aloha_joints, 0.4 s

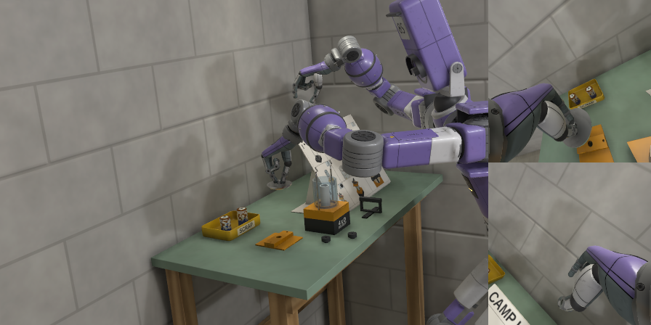R joints 115 79 -37 119 -114 98 -136, 465 -394 380, 32 -11 -94, 89 -30 34, 28, tips 16 17 124, 15 77 126, 6 44 74, -10 40 66. L joints 120 18 -77 91 61 -79 52, 581 -52 190, 1 0 -100, -93 36 -1, 2, tips 15 -34 124, 16 -57 125, 7 -45 63, -10 -43 56. Torso joints 388. Base. Camera 588 1597 643, 5 -97 -23, -99 -3 -11
[2.095, 0.309, -1.348, 1.589, 1.069, -1.384, 0.900, 0.02, 0.015, -0.034, 0.124, 0.016, -0.057, 0.125, 0.007, -0.045, 0.063, -0.010, -0.043, 0.056, 1.999, 1.381, -0.639, 2.070, -1.997, 1.704, -2.367, 0.29, 0.016, 0.017, 0.124, 0.015, 0.077, 0.126, 0.006, 0.044, 0.074, -0.010, 0.040, 0.066, 0.388, 0.000, 0.000, 0.000]

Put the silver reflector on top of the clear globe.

[2.189, 0.265, -1.271, 1.748, 1.185, -1.514, 0.972, 0.00, 0.017, -0.052, 0.118, 0.019, -0.040, 0.118, 0.007, -0.045, 0.063, -0.010, -0.042, 0.056, 2.001, 1.380, -0.638, 2.068, -1.997, 1.706, -2.368, 0.29, 0.016, 0.017, 0.124, 0.015, 0.077, 0.126, 0.006, 0.044, 0.074, -0.010, 0.040, 0.066, 0.388, 0.000, 0.000, 0.000]
